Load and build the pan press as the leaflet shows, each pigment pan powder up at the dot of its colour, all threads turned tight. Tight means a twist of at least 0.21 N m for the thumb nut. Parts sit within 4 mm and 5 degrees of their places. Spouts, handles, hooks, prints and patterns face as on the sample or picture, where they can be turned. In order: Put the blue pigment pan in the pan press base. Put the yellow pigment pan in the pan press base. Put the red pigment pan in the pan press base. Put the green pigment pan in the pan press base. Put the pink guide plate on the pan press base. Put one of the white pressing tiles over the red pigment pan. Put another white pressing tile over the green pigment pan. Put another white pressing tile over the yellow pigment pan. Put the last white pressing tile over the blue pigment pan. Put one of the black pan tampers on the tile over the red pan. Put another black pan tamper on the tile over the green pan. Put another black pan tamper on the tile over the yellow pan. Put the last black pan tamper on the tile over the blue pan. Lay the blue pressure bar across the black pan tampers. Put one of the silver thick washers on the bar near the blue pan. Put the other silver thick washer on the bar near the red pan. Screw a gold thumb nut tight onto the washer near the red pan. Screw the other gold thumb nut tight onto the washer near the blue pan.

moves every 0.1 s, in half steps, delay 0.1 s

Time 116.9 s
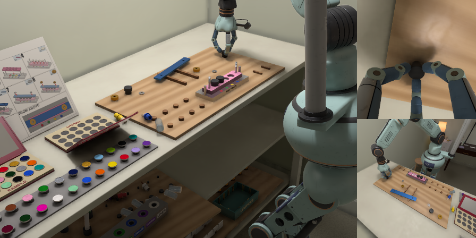C530 R540688713499600500421500439024t500480646i517510647m482510646e567572649

R500486488
R498470473
R494462450
R491462428
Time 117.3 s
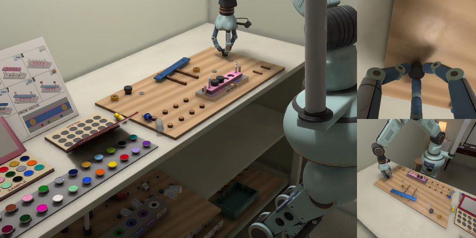C530 R540684710499600501421500439024t500480646i517510647m482510646e567566644

R490464407500498500500
R490470395
R489476389498498500500t500508497i490493495m509495496
R489480391t500509496m510495495
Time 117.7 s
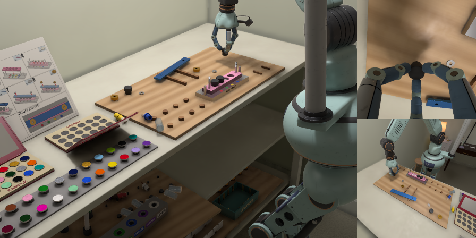C530 R539678692499600501421500438024t500480646i517510647m482510646e567554634

R489484389498498500500i489492494m511494495
R489488389m510494495
R489494389498498500500
R489500391
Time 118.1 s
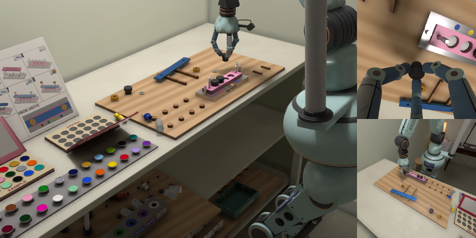C530 R536674665499600501422500437023t500481646i517510647m483510646e567542617

R491508403498498500500
R492516420
R494522448t500508497i491493495m508495496
R496522473t500506497i492494496m507496497
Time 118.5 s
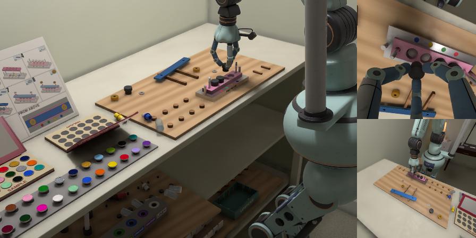C530 R535676645499600501423500437023t500481646i517510647m483510646e566539611

R498514489
hold
hold
hold
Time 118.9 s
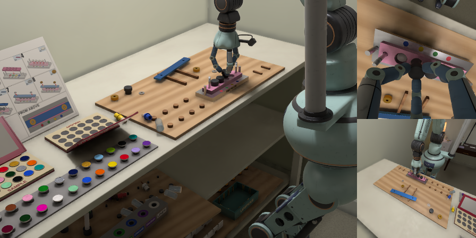C530 R534678643499600500423499437024t500480646i517510647m483510646e565540611

R502504500
R502506500
R502510500
R502512500
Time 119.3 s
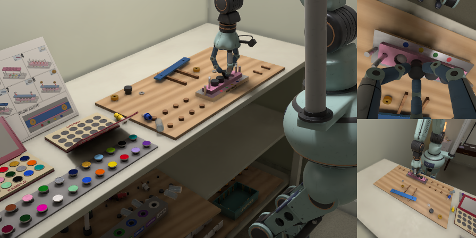C530 R535679643499600500423499437024t500480646i517510647m483510646e564540612

R500512500
R500508500
R500504500
R500502500
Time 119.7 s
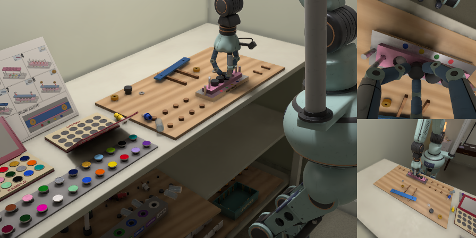C530 R535682643499600500423499437024t500480646i517510647m483510646e563541613

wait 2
Rt500505498i494496497m505497498
Rt500502499i498499499m502499499
Rt500499500i501501500m499501500
Rt500497500i503501500m497502500
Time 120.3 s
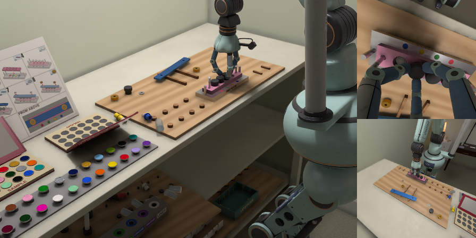C530 R535682643499600500423499437026t500479646i518510647m482511646e563542613

Ri502501500m498501500
hold
Ri502501500
Rt500499500
Rm499500500
hold
Rm499501500
R500498500t500496500i503502499m496503500
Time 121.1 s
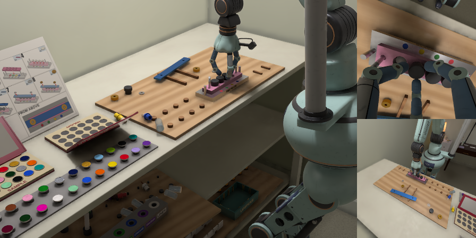C530 R535682643499600500423499437032t500476646i521512647m479512646e563542613

R496484499i503502499
R488468498i503502500
R462464496500502500500
R434468494500506500500
